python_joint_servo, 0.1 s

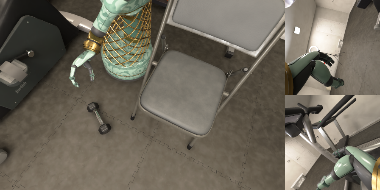R joints 145 58 50 129 32 86 11, 479 -269 815, 99 16 -5, 15 -98 -11, 81, tips 13 -10 103, 18 89 104, 3 90 105. L joints 116 7 32 112 24 74 -64, 498 114 549, 54 38 -76, -84 30 -45, 52, tips 13 -7 105, 18 -72 105, 4 -72 105. Torso joints 301. Camera 665 430 1074, -38 -16 -91, -45 89 4
right.servo_j([2.536, 1.004, 0.875, 2.246, 0.566, 1.504, 0.200])
right.gripper.move(0.081)
right.move_thumb(0.013, -0.010, 0.103)
right.move_index(0.018, 0.089, 0.104)
right.move_middle(0.003, 0.090, 0.105)
left.servo_j([2.024, 0.128, 0.556, 1.960, 0.427, 1.295, -1.118])
left.gripper.move(0.052)
left.move_thumb(0.013, -0.007, 0.105)
left.move_index(0.018, -0.072, 0.105)
left.move_middle(0.004, -0.072, 0.105)
torso.move(0.301)

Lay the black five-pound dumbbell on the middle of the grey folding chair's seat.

left.servo_j([1.966, 0.069, 0.514, 1.877, 0.377, 1.179, -1.187])
left.gripper.move(0.053)
left.move_index(0.018, -0.073, 0.105)
